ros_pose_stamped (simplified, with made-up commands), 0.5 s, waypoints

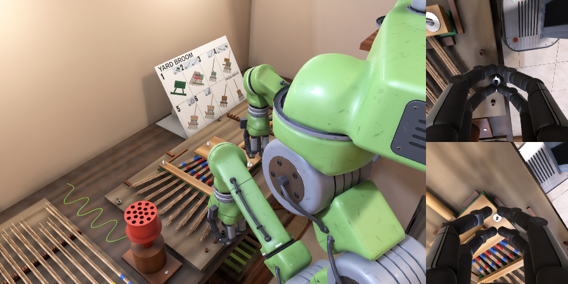R 387 -144 97, 0 0 -100, -77 64 0, 6, tips 19 -14 145, 18 8 144, -18 8 144, -18 -8 144. L 292 126 40, 0 0 -100, -99 17 0, 0, tips 18 6 146, 18 -7 146, -18 -8 146, -18 7 147. Base. Camera -34 554 748, 52 -61 -60, -77 -64 -2
right_pose: {position: {x: 0.3873, y: -0.1445, z: 0.0972}, orientation: {x: -0.424, y: 0.906, z: 0.000, w: 0.001}}
right_gripper: {position: 0.0063}
right_thumb: {thumb_x: 0.0185, thumb_y: -0.0144, thumb_z: 0.1452}
right_index: {index_x: 0.0184, index_y: 0.0079, index_z: 0.1442}
right_middle: {middle_x: -0.0184, middle_y: 0.0082, middle_z: 0.1442}
right_ring: {ring_x: -0.0184, ring_y: -0.0077, ring_z: 0.1443}
left_pose: {position: {x: 0.2922, y: 0.1264, z: 0.0396}, orientation: {x: 0.644, y: -0.765, z: 0.001, w: 0.001}}
left_gripper: {position: 0.0000}
left_thumb: {thumb_x: 0.0180, thumb_y: 0.0056, thumb_z: 0.1463}
left_index: {index_x: 0.0184, index_y: -0.0075, index_z: 0.1461}
left_middle: {middle_x: -0.0184, middle_y: -0.0080, middle_z: 0.1463}
left_ring: {ring_x: -0.0184, ring_y: 0.0074, ring_z: 0.1465}
base: {forward: 0.0000, left: 0.0000, turn_left: 0.000}

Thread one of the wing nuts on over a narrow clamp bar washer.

right_pose: {position: {x: 0.4236, y: -0.1673, z: 0.0974}, orientation: {x: -0.339, y: 0.941, z: -0.002, w: 0.004}}
right_gripper: {position: 0.0126}
right_thumb: {thumb_x: 0.0185, thumb_y: -0.0143, thumb_z: 0.1466}
right_index: {index_x: 0.0184, index_y: 0.0139, index_z: 0.1469}
right_middle: {middle_x: -0.0184, middle_y: 0.0142, middle_z: 0.1468}
right_ring: {ring_x: -0.0184, ring_y: -0.0143, ring_z: 0.1469}
left_pose: {position: {x: 0.3007, y: 0.1146, z: 0.0857}, orientation: {x: 0.641, y: -0.768, z: 0.001, w: -0.001}}
left_gripper: {position: 0.0004}
left_thumb: {thumb_x: 0.0180, thumb_y: 0.0027, thumb_z: 0.1452}
left_index: {index_x: 0.0184, index_y: -0.0035, index_z: 0.1443}
left_middle: {middle_x: -0.0184, middle_y: -0.0040, middle_z: 0.1443}
left_ring: {ring_x: -0.0184, ring_y: 0.0030, ring_z: 0.1446}
base: {forward: -0.0001, left: 0.0001, turn_left: 0.000}
